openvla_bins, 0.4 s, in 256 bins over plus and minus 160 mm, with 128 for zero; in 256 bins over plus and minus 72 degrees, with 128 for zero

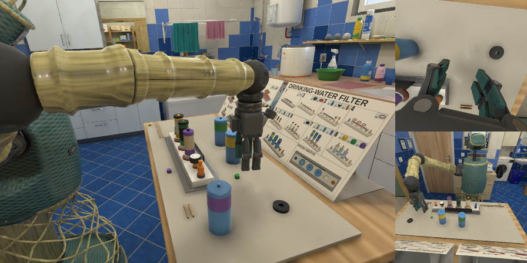R 143 78 630, 5 92 38, 9 37 -92, 60. Base. Camera 431, -5 -93 -37

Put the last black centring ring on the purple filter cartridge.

175 176 88 128 128 128 137 128 128 128
